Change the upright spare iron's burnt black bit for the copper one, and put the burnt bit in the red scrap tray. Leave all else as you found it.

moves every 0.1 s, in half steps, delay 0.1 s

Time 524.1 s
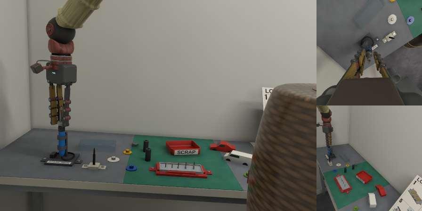C513 R425565456500600500589500453030e500438407

R504496498500372500500
R504496498500372500500
R503496501500372500500
R503496501500372500500
R504498500500372500500
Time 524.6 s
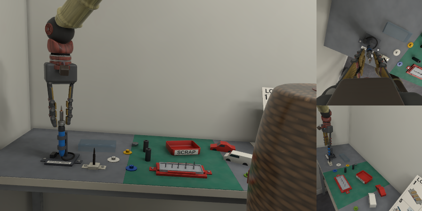C513 R424565456500600500581500559030e500438407

R504496500501372502500
R504496500500372500500
R504496500500372500500
R502496499500372500500
R504496498500372500500
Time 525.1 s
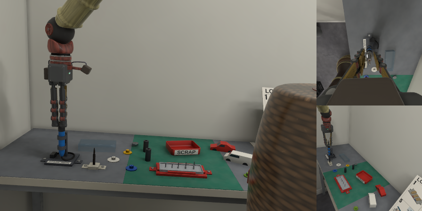C513 R425565456500600501483499599030e500438407

R502496499500372500500
R503496501500372500500
R504496500498372501500
R504496500498372501500
R504496500501372502500
